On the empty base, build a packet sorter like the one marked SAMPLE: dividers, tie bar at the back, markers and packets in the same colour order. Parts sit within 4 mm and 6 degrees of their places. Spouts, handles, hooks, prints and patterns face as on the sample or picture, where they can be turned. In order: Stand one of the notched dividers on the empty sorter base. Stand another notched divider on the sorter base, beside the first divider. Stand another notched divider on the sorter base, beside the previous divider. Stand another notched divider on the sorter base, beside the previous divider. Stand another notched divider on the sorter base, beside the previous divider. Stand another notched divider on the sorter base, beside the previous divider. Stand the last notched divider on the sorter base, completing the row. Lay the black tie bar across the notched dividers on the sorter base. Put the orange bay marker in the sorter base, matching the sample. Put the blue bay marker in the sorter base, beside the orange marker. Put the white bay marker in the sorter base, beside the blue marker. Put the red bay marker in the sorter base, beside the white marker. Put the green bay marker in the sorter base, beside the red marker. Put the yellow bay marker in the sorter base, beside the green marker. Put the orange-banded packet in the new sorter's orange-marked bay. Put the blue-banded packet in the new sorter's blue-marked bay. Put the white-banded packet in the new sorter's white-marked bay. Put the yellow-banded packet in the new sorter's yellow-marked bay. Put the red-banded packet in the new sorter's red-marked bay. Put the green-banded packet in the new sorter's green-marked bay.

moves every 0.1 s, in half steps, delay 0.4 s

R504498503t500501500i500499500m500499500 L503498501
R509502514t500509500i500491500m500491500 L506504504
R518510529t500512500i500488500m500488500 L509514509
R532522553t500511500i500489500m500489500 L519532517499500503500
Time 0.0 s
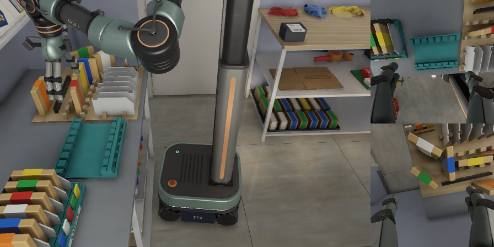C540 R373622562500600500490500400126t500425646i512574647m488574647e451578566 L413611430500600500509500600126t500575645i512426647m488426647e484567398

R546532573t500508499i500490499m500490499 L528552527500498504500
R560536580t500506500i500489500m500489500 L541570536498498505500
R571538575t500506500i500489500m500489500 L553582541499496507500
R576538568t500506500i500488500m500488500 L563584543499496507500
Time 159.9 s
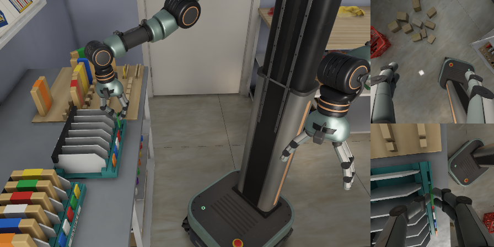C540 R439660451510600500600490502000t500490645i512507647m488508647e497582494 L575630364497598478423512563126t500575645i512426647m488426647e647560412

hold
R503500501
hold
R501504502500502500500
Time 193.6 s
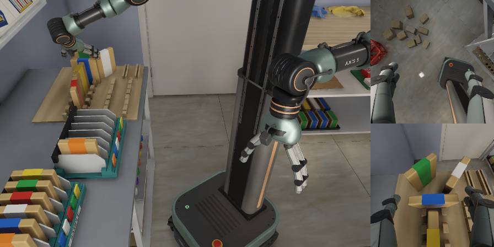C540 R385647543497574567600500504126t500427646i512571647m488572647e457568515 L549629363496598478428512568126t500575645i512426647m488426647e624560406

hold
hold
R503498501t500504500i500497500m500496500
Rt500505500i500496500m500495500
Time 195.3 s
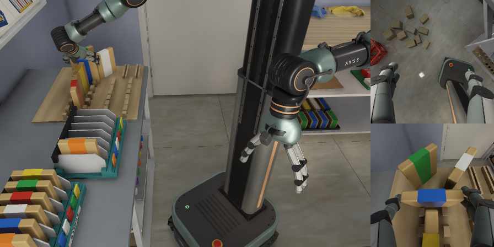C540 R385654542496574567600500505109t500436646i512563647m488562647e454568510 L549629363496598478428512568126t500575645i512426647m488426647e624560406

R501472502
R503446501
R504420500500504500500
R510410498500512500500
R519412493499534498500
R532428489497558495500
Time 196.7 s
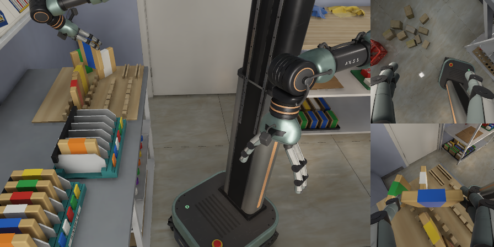C540 R401629537554576536563492423108t500436646i512562647m488561646e444557517 L549630363496598478428512568126t500575645i512426647m488426647e624560406

R547502478494574501500
R544500472494570501500
R543500469495566503500
R543498464495562503500
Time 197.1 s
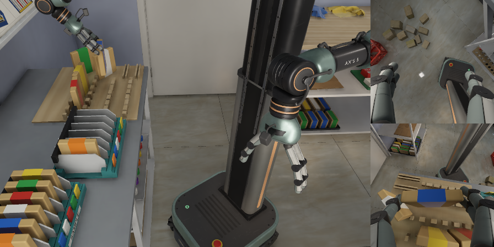C540 R411630532565576496508487401108t500436646i512562647m488561646e447555528 L549629363496598478428512568126t500575645i512426647m488426647e624560406

R542496458496562502500
R539494446498562501500
R540494435498562501500
R536492421497558499500
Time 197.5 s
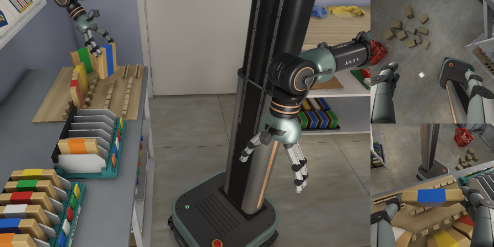C540 R419631526554576464461484409108t500436646i512562647m488561646e461551546 L549629363496598478428512568126t500575645i512426647m488426647e624560406

R533490401498556496500
R528486385500548496500
R523484381501540493500
R518482379501536493500
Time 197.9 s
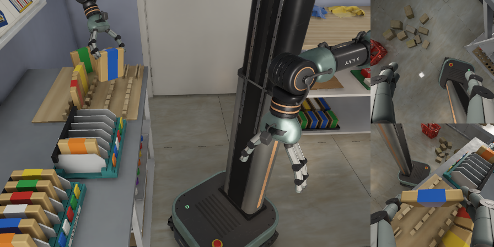C540 R426630515533576444427483434108t500436646i512562647m488561646e469536561 L549629363496597478428512568126t500575645i512426647m488426647e624560406

R514482380501536493500
R510480380499534494500
R505482380499530494500
R496482380499528494500
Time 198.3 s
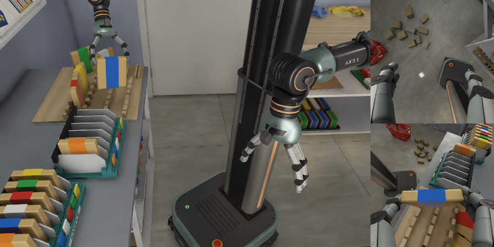C540 R430628492517575436409487461108t500436646i512562647m488561646e470533563 L549629363496598478428512568126t500575645i512426647m488426647e624560406

R487484384499522494500
R477484385499518494500
R468484385501512493500
R462488392502506495500
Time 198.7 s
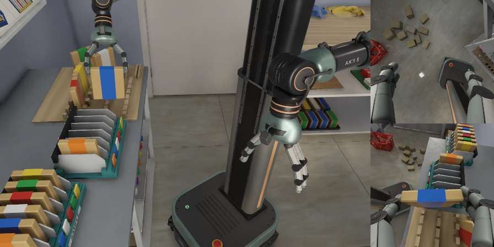C540 R430624464504574433401492485108t500436646i512562647m488561646e480552555 L549629363496597478428512568126t500575645i512426647m488426647e624560406

R456492393500502496500
R456502402500502496500
R462518420500500496500
R475532443
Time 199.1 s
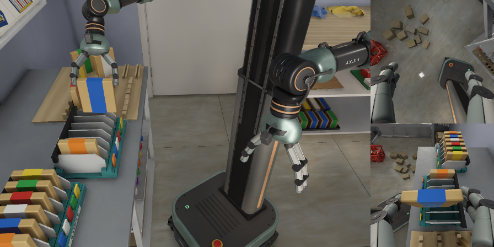C540 R425621443501574433400497494108t500436646i512562647m488561646e484574530 L549629363496598478428512568126t500575645i512426647m488426647e624560406

R488540470
R496536491
R501520502
R501504502
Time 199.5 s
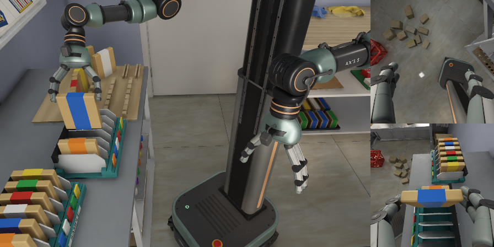C540 R416623424504574433400500495108t500436646i512562647m488561646e480581507 L549630362496598478428512568126t500575645i512426647m488426647e624560406

hold
hold
hold
R502512504
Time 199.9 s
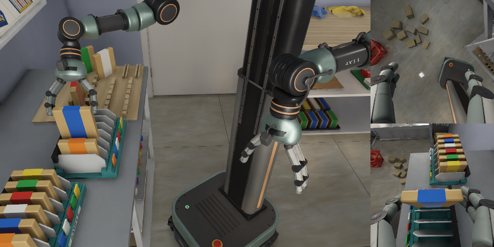C540 R415629422504574433400500495108t500436646i512562647m488561646e480581504 L549630363496598478428512568126t500575645i512426647m488426647e624560406

R502530504499498498500
R504550503
R500558500
R503560501
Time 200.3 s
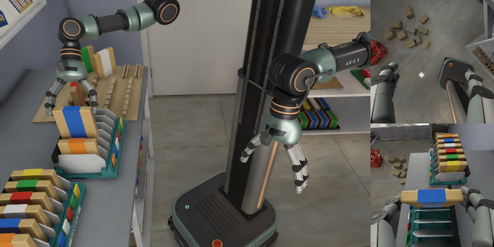C540 R415630422503574433400500495108t500436646i512562647m488561646e480581504 L549630362496598478428512568126t500575645i512426647m488426647e624560406

R503550501
R503544501
R500536500
R501536502
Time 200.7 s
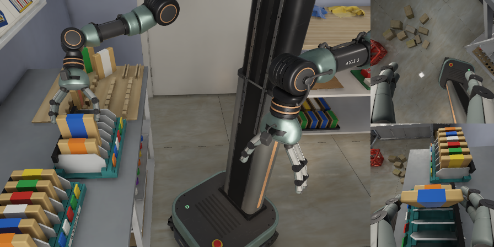C540 R415640422505574433400501494108t500436646i512562647m488561646e479581501 L549630363496598478428512568126t500575645i512426647m488426647e624560406

R501530502
R503518501
hold
hold
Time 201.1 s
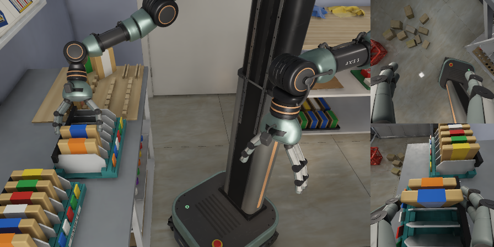C540 R415650422505574433400501494108t500436646i512562647m488561646e478581498 L549630363496598478428512568126t500575645i512426647m488426647e624560406

hold
R501498502t500505501i500496501m500495501
Rt500501500i500500501m500500501
Rt500499500i500502500m500502500
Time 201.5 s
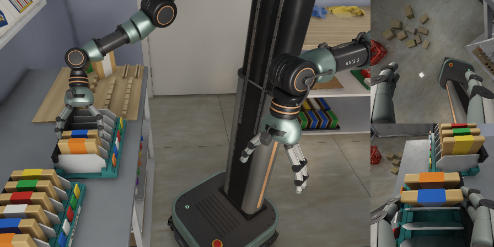C540 R415653422505574433400501494108t500436646i512562647m488561646e477581497 L549630363496598478428512568126t500575645i512426647m488426647e624560406

Rt500497500i500502500m500502500
Rt500496500i500503500m500503500
Rt500493500i500507500m500508500
hold
Rt500497500
Ri500501500
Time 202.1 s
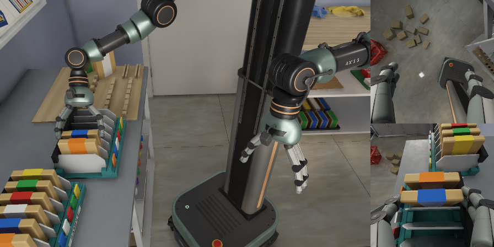C540 R415653422505574433400501494115t500432645i512565647m488564647e477581497 L549630363496598478428512568126t500575645i512426647m488426647e624560406

hold
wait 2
R503476501
R502452504
R500436513500492500500
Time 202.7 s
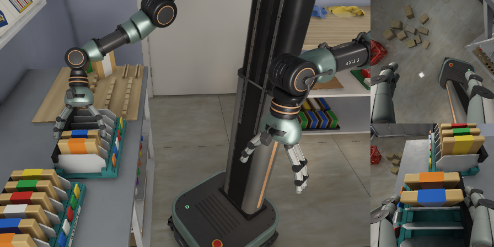C540 R415653422505574433400501494126t500427645i512571647m488572646e477581497 L549630363496598478428512568126t500575645i512426647m488426647e624560406

R498436529500482500500
R494454558500462500500
R490472587500444500500
R486490602500434500500
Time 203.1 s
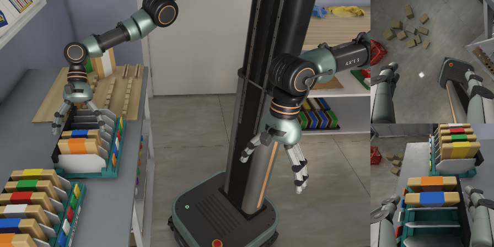C540 R415645423506574433400500492126t500427645i512571647m488572646e478581500 L549630362496598478428512568126t500575645i512426647m488426647e624560406

R485498609500428500500
R490502609500426500500
R490500611500422500500
R492500605502422499500
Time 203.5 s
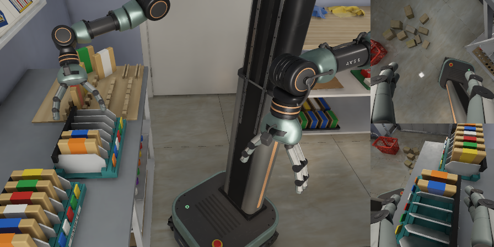C540 R414639441532574441412500453126t500427645i512571647m488572646e467576507 L549629363496598478428512568126t500575645i512426647m488426647e624560406

R492500604503420501500
R492500605501418502500
R494500605501416502500
R494500609502414504500
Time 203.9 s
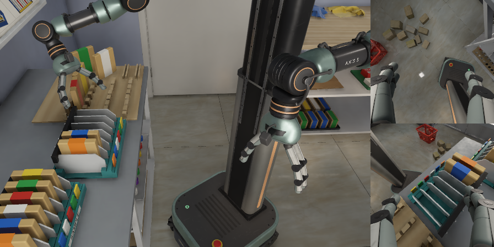C540 R412639462555574462443500418126t500427645i512571647m488572646e452568503 L549629363496598478428512568126t500575645i512426647m488426647e624560406

R495500606502414504500
R495500606502414504500
R496500608502412504500
R497500610501412502500
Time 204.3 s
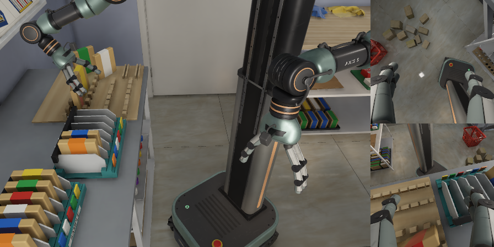C540 R410640487566575503505499400126t500427645i512571647m488572646e442560496 L549630363496598478428512568126t500575645i512426647m488426647e624560406

R498500607501414502500
R497500610500410500500
R499500609500408500500
R498500607500406500500
